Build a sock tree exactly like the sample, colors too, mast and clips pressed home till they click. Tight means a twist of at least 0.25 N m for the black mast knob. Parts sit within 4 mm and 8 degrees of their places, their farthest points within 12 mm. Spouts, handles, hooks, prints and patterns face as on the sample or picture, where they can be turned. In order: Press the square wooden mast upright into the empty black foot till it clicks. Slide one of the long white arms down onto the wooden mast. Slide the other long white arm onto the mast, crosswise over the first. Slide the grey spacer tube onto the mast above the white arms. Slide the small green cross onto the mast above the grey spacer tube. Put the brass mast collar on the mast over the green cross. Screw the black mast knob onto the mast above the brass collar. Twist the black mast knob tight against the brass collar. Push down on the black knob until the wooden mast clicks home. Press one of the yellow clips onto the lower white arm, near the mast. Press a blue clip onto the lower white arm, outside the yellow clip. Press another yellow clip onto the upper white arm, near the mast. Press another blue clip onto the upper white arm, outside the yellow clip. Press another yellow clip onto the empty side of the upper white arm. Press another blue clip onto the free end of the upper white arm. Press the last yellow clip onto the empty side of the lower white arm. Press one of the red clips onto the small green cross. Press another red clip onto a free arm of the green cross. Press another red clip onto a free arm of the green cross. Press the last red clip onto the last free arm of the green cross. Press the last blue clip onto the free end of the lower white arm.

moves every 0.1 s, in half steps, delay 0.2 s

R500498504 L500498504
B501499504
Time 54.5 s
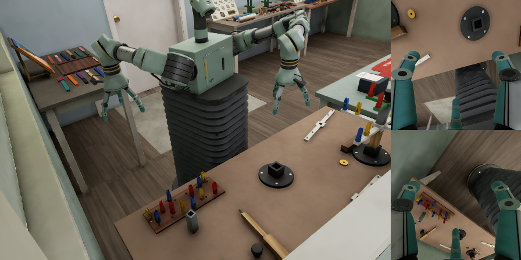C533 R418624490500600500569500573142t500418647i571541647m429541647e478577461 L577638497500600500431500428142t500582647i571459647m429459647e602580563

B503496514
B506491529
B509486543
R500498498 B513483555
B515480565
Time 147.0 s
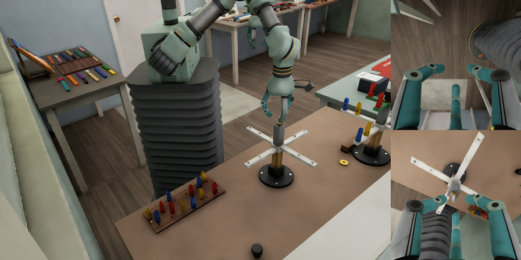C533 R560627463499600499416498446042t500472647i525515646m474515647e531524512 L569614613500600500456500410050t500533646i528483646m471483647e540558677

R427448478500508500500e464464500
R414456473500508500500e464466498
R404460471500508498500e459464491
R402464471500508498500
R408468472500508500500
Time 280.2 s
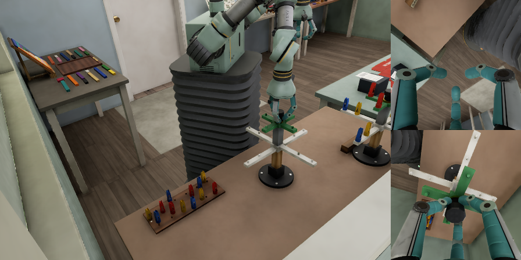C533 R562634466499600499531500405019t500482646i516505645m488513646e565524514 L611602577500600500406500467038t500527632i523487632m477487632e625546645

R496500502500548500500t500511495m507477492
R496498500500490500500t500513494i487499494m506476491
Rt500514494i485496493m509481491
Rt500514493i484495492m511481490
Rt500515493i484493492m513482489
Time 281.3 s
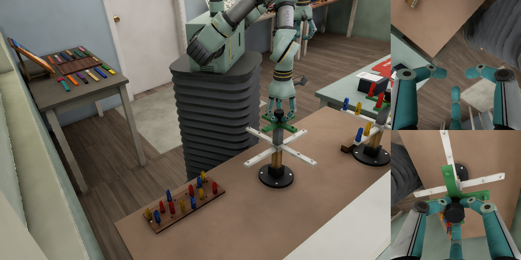C533 R562634465499600499486499401018t500481646i513510645m486510646e565524514 L611602577500600500406500467038t500527632i523487632m477487632e625546645

R496498500500428500500t500496500i504502500m496502500
R496498500500396500500t500487500i513506501m488506500e481484478
R498498500502374500500t500486500i515507501m487506501e486488479
R496500498502366500500t500491500i511505501e497498488
R498498498502364500500e504504496
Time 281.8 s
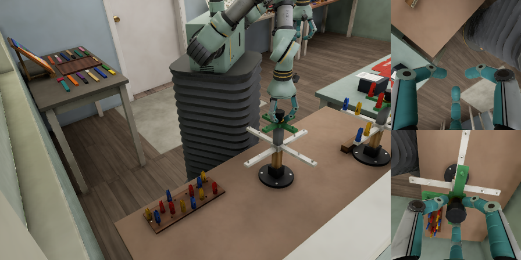C533 R562634465499600499532499405037t500472647i521514646m478514646e564522512 L611602577500600500406500467038t500527632i523487632m477487632e625546645

R498498500500364502500i502500500e504504500
R498498500500364502500e504504500
R498498500500364502500e504504500
R498498500502366500500e504506500
R498498500502366500500e504506500
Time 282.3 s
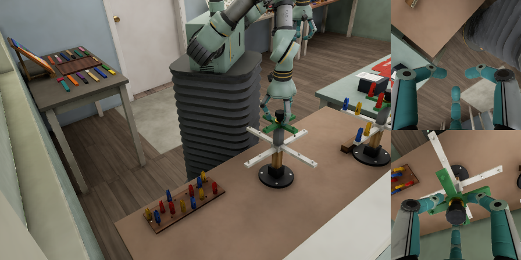C533 R562635465499600499597501477052t500466647i529517646m471517647e563521511 L611602577500600500406500467038t500527632i523487632m477487632e625546645

R496498500502364500500e504506500
R496498498500364502500e506504499
R496498500500364502500e506504499
R498498500500364502500e504504500
R498498500502364500500e504506500
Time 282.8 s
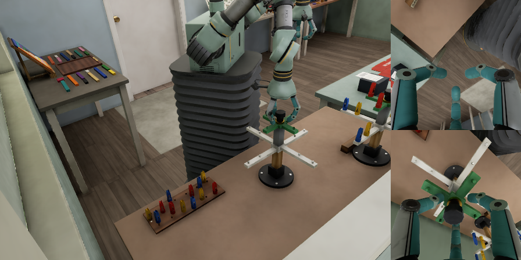C533 R562634465499600499572501569052t500466647i530517646m471517647e562521511 L611602577500600500406500467038t500527632i523487632m477487632e625546645

R498498500502372500500e504506500
R496498500500408500500
hold
hold
hold
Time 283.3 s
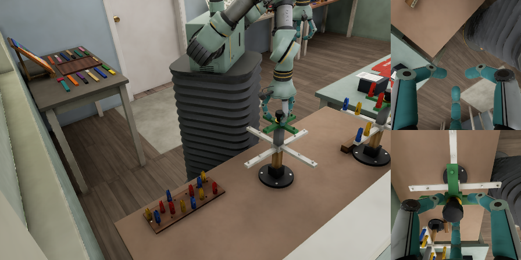C533 R562634465499600499490501600052t500466647i530517646m471517647e562521511 L611602577500600500406500467038t500527632i523487632m477487632e625546645

hold
hold
hold
R498486496502500500500t500501500i499499500m502499500
R497472492502500498500t500508498i491495497m510494497
R499468492502500498500t500503500i497499500m503498500
